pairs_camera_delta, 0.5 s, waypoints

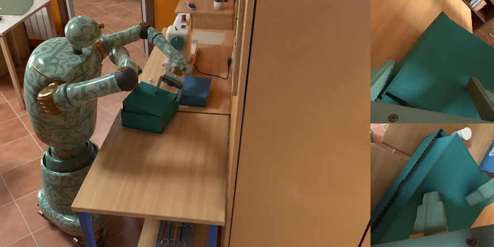R -235 -176 1767, 30 63 72, 78 -60 20, 0. L -91 -141 1804, -29 88 -38, -90 -39 -20, 105. Base. Camera 1026, 0 -82 -58

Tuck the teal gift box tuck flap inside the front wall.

R: position x=+2 y=+5 z=+1 rotation rx=-0.1 ry=+0.1 rz=+0.0 grip=+2 | L: position x=+0 y=+1 z=+1 rotation rx=+0.1 ry=+0.3 rz=-0.4 grip=-1 | base forward=+0 left=+0 turn_left=+0.0
